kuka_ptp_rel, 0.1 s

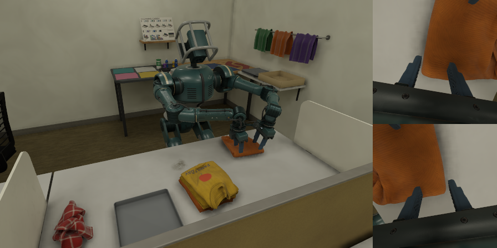R joints 84 11 -84 71 93 -87 -18, 504 18 62, -10 18 -98, 97 -20 -14, 48. L joints 81 28 -79 74 -87 95 -54, 523 132 60, -16 -14 -98, -98 17 14, 48. Torso joints 259. Base. Camera 1271 -657 706, -80 39 -46, 44 90 0

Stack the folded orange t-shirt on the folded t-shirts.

R: PTP_REL {A1 -0.15, A2 -0.02, A3 -0.06, A4 0.02, A5 -0.11, A6 0.13, A7 0.02}
L: PTP_REL {A1 -0.13, A2 -0.01, A3 -0.05, A4 -0.02, A5 -0.08, A6 -0.14, A7 -0.05}
